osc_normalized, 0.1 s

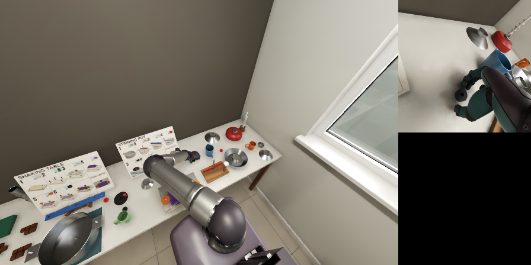R 604 -135 17, -1 0 -100, 45 -89 0, 44, tips 15 17 124, 24 76 125, 6 76 126, -10 40 66, -21 39 60. Base. Camera 16 117 989, 63 -32 -71, -46 -89 0

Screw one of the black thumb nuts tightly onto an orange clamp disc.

[0.000, 0.000, 0.000, 0.000, 0.000, 0.000, 0.11, 0.000, 0.016, 0.000, -0.001, -0.013, -0.002, 0.000, -0.016, 0.000, 0.000, 0.000, 0.000, 0.000, 0.000, 0.000, 0.000, 0.000, 0.000]
